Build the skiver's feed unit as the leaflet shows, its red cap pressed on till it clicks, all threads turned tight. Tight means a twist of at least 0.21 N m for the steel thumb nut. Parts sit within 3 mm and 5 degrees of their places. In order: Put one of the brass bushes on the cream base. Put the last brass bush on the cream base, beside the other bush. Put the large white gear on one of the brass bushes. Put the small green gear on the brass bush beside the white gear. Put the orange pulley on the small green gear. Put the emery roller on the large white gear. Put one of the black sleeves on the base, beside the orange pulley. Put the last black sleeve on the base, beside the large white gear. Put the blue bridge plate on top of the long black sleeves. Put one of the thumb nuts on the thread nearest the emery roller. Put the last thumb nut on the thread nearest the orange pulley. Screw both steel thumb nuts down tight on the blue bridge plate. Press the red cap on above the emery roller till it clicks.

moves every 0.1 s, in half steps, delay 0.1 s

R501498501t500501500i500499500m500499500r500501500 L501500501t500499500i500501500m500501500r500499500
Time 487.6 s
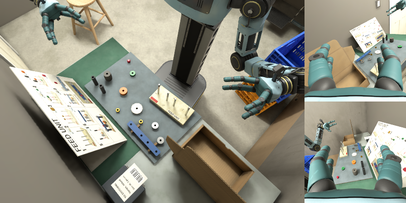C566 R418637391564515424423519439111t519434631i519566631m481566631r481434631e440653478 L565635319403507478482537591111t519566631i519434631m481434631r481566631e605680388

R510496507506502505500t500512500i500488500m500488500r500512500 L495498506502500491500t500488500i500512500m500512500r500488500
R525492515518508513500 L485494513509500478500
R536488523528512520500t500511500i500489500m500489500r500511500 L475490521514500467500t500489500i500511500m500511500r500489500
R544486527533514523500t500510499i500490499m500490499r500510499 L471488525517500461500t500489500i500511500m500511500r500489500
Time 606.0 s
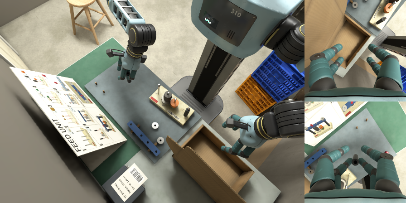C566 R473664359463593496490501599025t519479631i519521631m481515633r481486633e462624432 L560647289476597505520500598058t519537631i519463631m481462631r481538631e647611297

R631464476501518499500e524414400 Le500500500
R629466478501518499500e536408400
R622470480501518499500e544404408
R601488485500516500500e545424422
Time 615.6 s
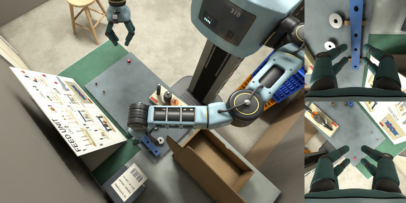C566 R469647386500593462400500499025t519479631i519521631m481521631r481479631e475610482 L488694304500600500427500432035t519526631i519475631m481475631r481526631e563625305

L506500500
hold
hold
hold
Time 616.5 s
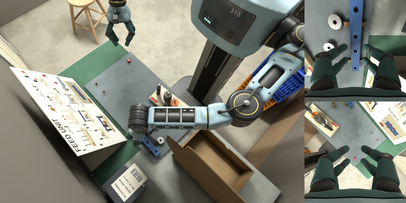C566 R469647386500593462400500499025t519479631i519521631m481521631r481479631e474610482 L488696304500600500427500432035t519526631i519475631m481475631r481526631e563626306

L503528500
L503520500
hold
hold
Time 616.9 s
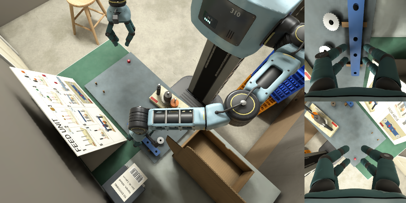C566 R469647386500593462400500499025t519479631i519521631m481521631r481479631e474610482 L488700304500600500426500432035t519526631i519475631m481475631r481526631e563627307

hold
hold
Lt500491500i500509500m500509500r500491500
hold
hold
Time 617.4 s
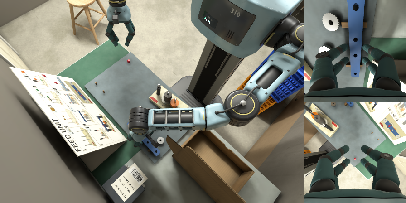C566 R469647386500593462400500499025t519479631i519521631m481521631r481479631e474610482 L488700304500600500427500432028t519522631i519478631m481478631r481523631e563628307

Lt500496500r500496500
Lt500494499i500506499m500506499r500493499
Lt500491498i500509499m500508499r500491498
Lt500490497i500511498m500511498r500489497
Lt500489497i500514497m500513497r500487496
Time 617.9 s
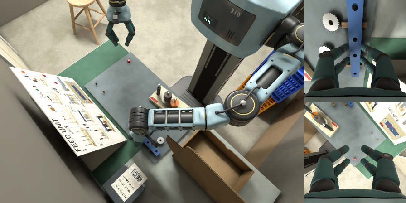C566 R469647386500593462400500499025t519479631i519521631m481521631r481479631e474610482 L488700304500600500427500432021t519518632i519480632m481481632r481519632e563628307

Lt500489496i500517495m500515495r500486495
Lt500488496i500519494m500517494r500485495
hold
hold
L504470501
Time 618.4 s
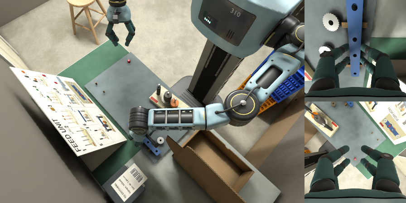C566 R469647386500593462400500499025t519479631i519521631m481521631r481479631e474610482 L488700304500600500427500432020t519517632i519481633m481481632r481518632e563628307

L506438503
L512412511
L518406519499504501500
L522422523500520500500
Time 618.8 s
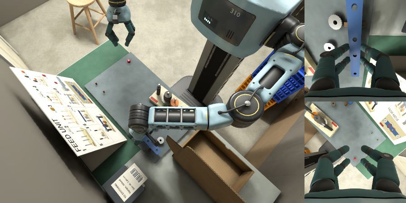C566 R469647386500593462400500499025t519479631i519521631m481521631r481479631e474610482 L488693304500600500427500432020t519517632i519481633m481481632r481518632e564624304

L524442522500542500500
L522460520501564499500
L522470520500580500500
L524474525500590500500
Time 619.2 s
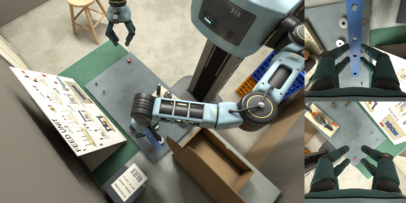C566 R469647386500593462400500499025t519479631i519521631m481521631r481479631e474610482 L492682308500600499415499447020t519517632i519481633m481481632r481518632e568619301

L527478527500592500500
L530478530501594499500
L531480531501594499500
L533480535500594500500
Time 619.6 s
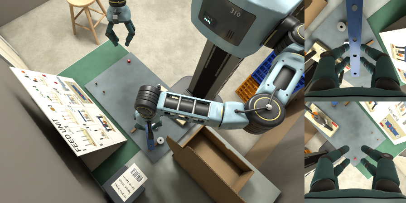C566 R469647386500593462400500499025t519479631i519521631m481521631r481479631e474610482 L495678312499600499400499495020t519517632i519481633m481481632r481518632e571617298

L533482535500594500500
L534482534500592500500
L534482534501592499500
L534482531501592499500
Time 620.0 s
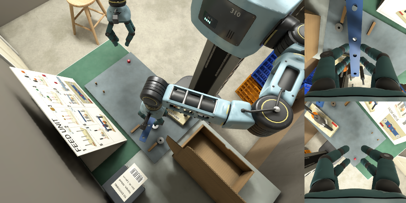C566 R469647386500593462400500499025t519479631i519521631m481521631r481479631e474610482 L500676318499600500412500547020t519517632i519481633m481481632r481518632e574616296

L534482531500594500500
L537482531500594500500
L540480534500594500500
L542480534500594500500
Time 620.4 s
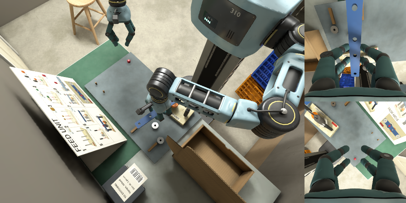C566 R469647386500593462400500499025t519479631i519521631m481521631r481479631e474610482 L506672324499600500454500589020t519517632i519481633m481481632r481518632e577614294

L544480532500592500500
L542480531500592500500
L541480530500592497500
L539484528500594497500e510490495
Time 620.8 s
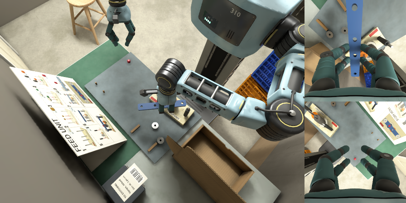C566 R469647386500593462400500499025t519479631i519521631m481521631r481479631e474610482 L511670329499600500498500600020t519517632i519481633m481481632r481518632e580613293

L536488525501592499500e508492497
L532494521500586500500e508494497
L526502519500574500500e510498495
L522520515500550500500
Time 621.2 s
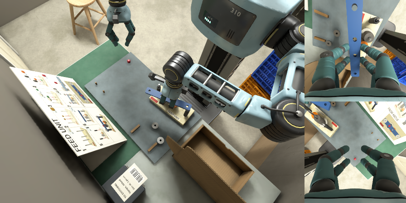C566 R469647386500593462400500499025t519479631i519521631m481521631r481479631e474610482 L517668333500600500549500587020t519517632i519481633m481481632r481518632e582612292

L519536512
L514536508
hold
hold
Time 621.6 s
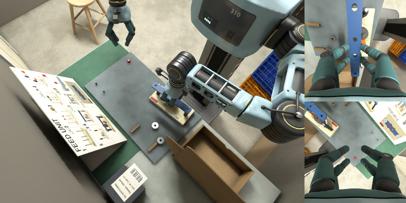C566 R469647386500593462400500499025t519479631i519521631m481521631r481479631e474610481 L520673335500600500567500575020t519517632i519481633m481481632r481518632e583614291

hold
hold
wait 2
L510500509501500501500
L519500518503502503500
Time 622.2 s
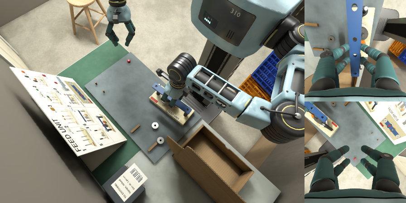C566 R469647386500593462400500499025t519479631i519521631m481521631r481479631e474610481 L520673335500600500566500575020t519517632i519481633m481481632r481518632e583614291

L521502522
L519502518
L513502512
L509504508
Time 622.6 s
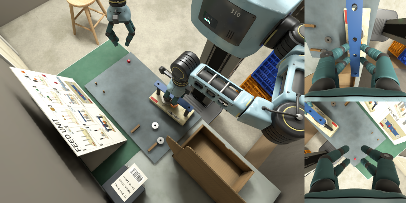C566 R469647386500593462400500499025t519479631i519521631m481521631r481479631e474610481 L523674338499600501567500574020t519517632i519481633m481481632r481518632e584615291

L506506503
L504506501
L503506500
L503506500
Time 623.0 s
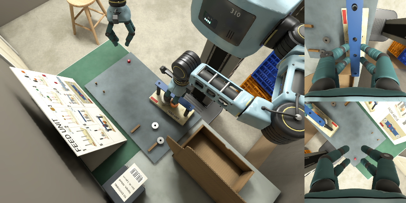C566 R469647386500593462400500499025t519479631i519521631m481521631r481479631e474610481 L523675339499600501567500574020t519517632i519481633m481481632r481518632e584615291

L503508500
L503508500
hold
hold
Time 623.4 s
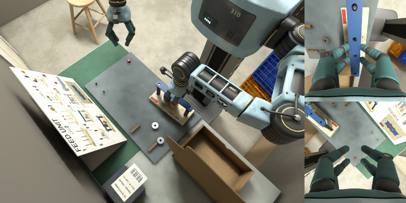C566 R469647386500593462400500499025t519479631i519521631m481521631r481479631e474610481 L523676339499600501567500574020t519517632i519481633m481481632r481518632e584616291

hold
hold
L503504500
L503508500
L503512500
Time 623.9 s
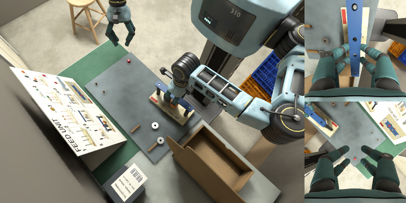C566 R469647386500593462400500499025t519479631i519521631m481521631r481479631e474610481 L523677339499600501567500574020t519517632i519481633m481481632r481518632e584616291

L503514500
L503514500
L503514500
L503512500
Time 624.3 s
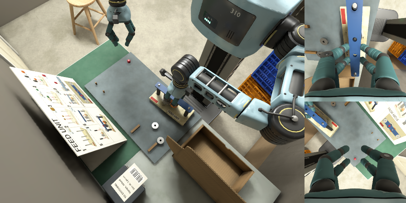C566 R469647386500593462400500499025t519479631i519521631m481521631r481479631e474610481 L523679339499600501567500574020t519517632i519481633m481481632r481518632e584617291

L503512500
hold
L503506500
hold
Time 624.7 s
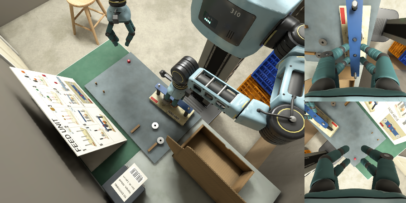C566 R469647386500593462400500499025t519479631i519521631m481521631r481479631e474610481 L523681339499600501567500574020t519517632i519481633m481481632r481518632e584618291

hold
hold
Lt500513500i500492500m500490500r500510500
Lt500521498i500488499m500485499r500515499
Lt500526496i500485499m500484499r500516499
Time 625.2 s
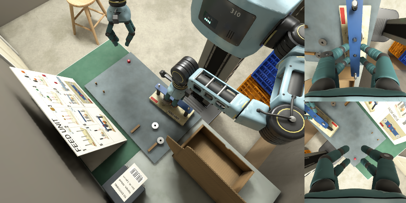C566 R469647386500593462400500499025t519479631i519521631m481521631r481479631e474610481 L523681339499600501567500574022t519519632i519480633m481481632r481519632e584618291

Lt500508499i500493499m500493499r500508499
Lt500493501i500501500m500503500r500498500
Lt500487502i500505499m500506500r500494500
Lt500490501i500505499m500506500r500494500
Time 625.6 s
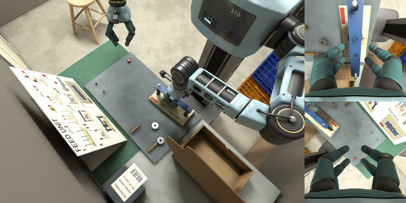C566 R469647386500593462400500499025t519479631i519521631m481521631r481479631e474610481 L523681339499600501567500574050t519536630i519469632m481468631r481532631e584618291

hold
hold
Lt500499500
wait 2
R520512469494502500500t500494500i500506500m500505500r500494500 L507474495499500499500t500499500i500501500r500499500
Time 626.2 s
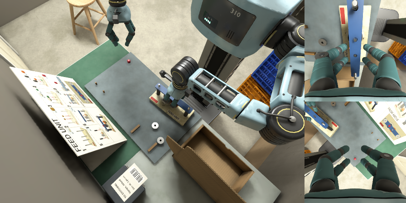C566 R469647386500593462400500499025t519479631i519521631m481521631r481479631e474610481 L523681339499600501567500574035t519526631i519474631m481474631r481526631e584618291

R537526439489504500500 L512450487499498499500
R554542411483506501500 L524436471500492500500
R565548397479506499500i500502500r500498500e462486429 L538440450504484504500
R569552390477506501500e458490415 L554442430506478508500
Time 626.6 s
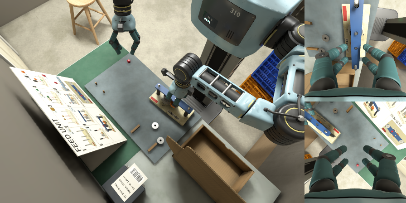C566 R476653374499590456400500502037t519473631i519527631m481526631r481474631e470609474 L526673335498600501564500577034t519525631i519475631m481474631r481525631e589615289

R571552388477506501500e458492404 L566440414507474510500
R571554388476508502500 L575438404507470510500
R571554388475508501500 L577436399507468510500
R571554388475508501500 L578436398506468511500
